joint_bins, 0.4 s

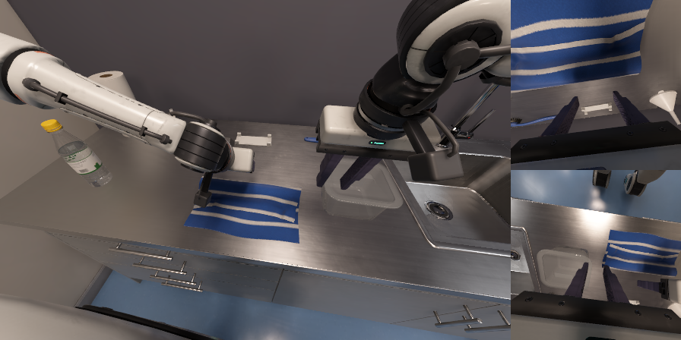R joints 120 32 -97 116 -78 84 -100, 415 -88 1080, 26 2 -97, -6 100 1, 36. L joints 119 35 -124 127 55 -68 106, 506 150 992, 65 4 -76, -6 100 0, 83. Torso joints 377. Base. Camera 149 16 1349, 69 15 -71, 21 -98 0

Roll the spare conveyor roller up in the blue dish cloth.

128 128 128 129 128 127 128 73 97 95 115 119 46 95 183 211 129 128 128 128
